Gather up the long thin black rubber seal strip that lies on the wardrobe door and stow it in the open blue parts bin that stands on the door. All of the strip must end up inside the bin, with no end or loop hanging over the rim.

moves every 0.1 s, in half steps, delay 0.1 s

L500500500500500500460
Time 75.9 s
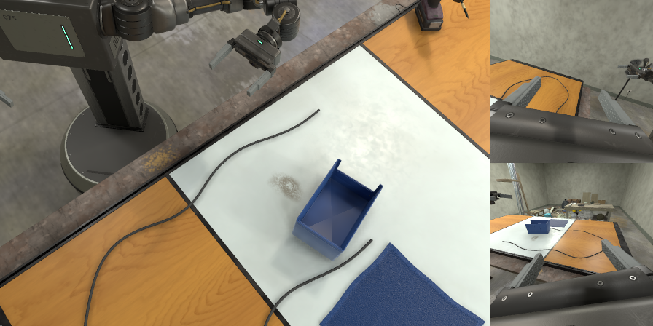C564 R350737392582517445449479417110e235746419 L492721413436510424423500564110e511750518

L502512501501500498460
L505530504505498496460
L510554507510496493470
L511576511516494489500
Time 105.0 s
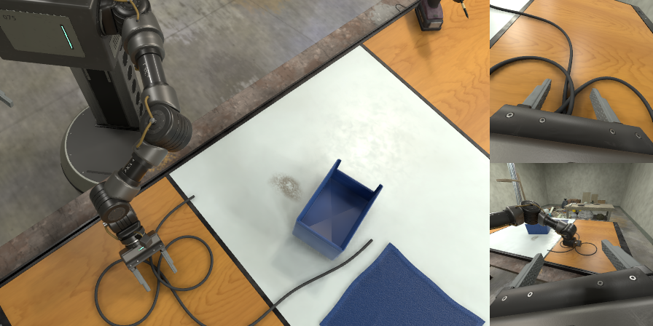C564 R350737392582517445449479417110e235746419 L449816312549557434419501441075e455739389

L500502500500506500500
L501504498500512500500
L501506498500516500500
L501506498500518500500
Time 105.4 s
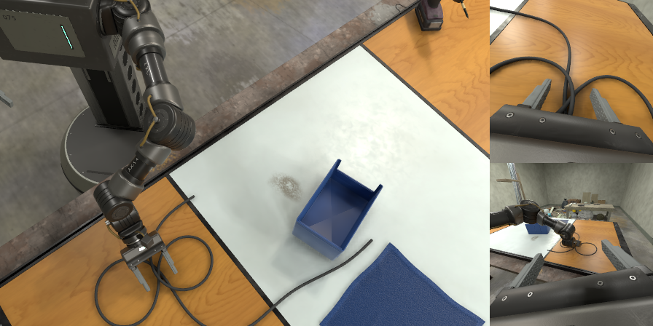C564 R350737392582517445449479417110e235746419 L449816311544557431416501447075e458738390

L501508498500514500500
L501506498500508500500
L500506500
hold
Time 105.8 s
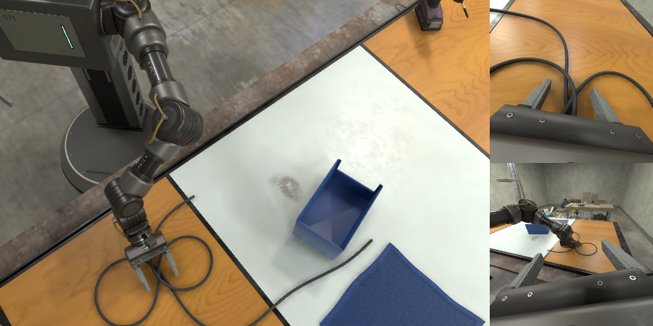C564 R350737392582517445449479417110e235746419 L449818311539557428412501452075e462738392

hold
L500500500500500500460
L500500500500500500460
L500500500500500500460
L500500500500500500460
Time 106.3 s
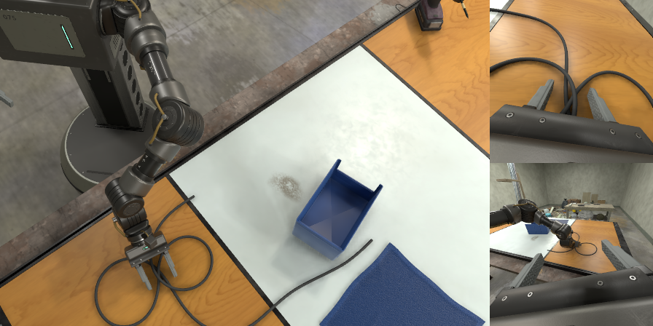C564 R350737392582517445449479417110e235746419 L449818311539557428412500453051e462738392

L500500500500500500460
L500500500500500500466
hold
hold
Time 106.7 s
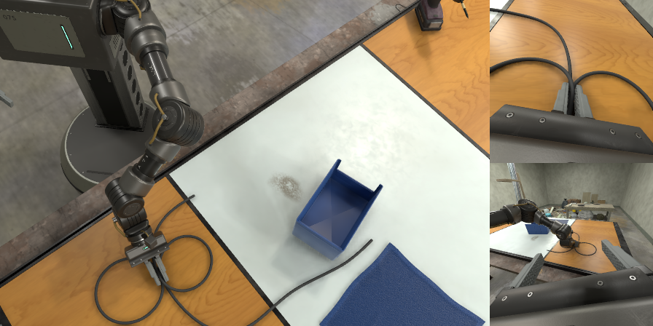C564 R350737392582517445449479417110e235746419 L449818311539557428412501453009e462738392

hold
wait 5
L500498500
L498482503500502500500
L495462506500506500500
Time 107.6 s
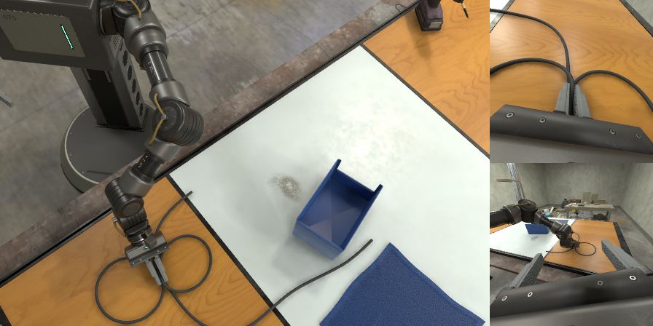C564 R350737392582517445449479417110e235746419 L449817311539557428412501453009e462737392

L493442510497508500500
L492430514496510499500
L487418517496512499500
L487410520496514499500
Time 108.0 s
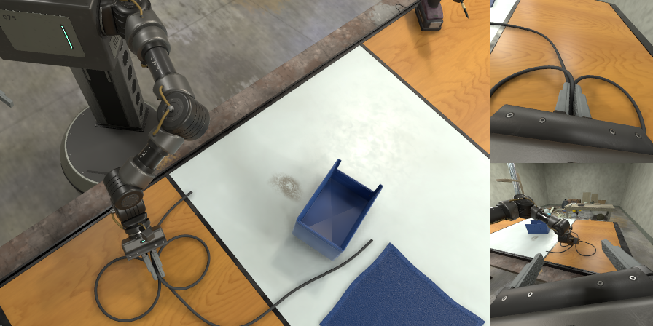C564 R350737392582517445449479417110e235746419 L447803314534555424408501460009e468728395

L484406521494516498500
L482402524494518498500
L482400527494518498500
L483400525493518500500
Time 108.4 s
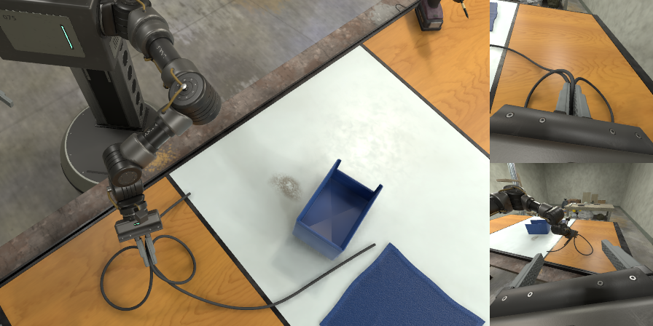C564 R350737392582517445449479417110e235746419 L444785318526552419405501470008e476718402

L482400524493518500500e532450540
L481400525493518500500e531452541
L482400527496518499500e530456543
L482400527493518500500e532462544
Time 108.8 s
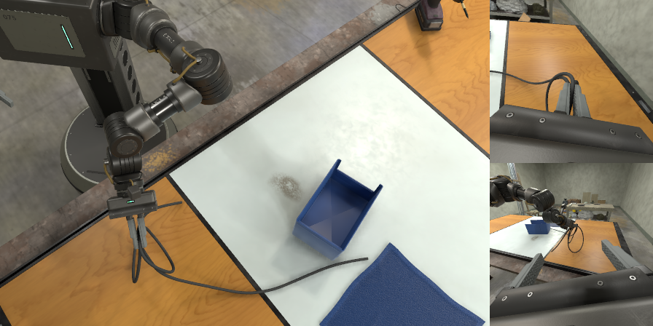C564 R350737392582517445449479417110e235746419 L440764324516549414402501482008e482708411

L481398525493518500500e529466545
L482400524493518500500e529470545
L482402524494520501500e526472545
L483404525494518501500
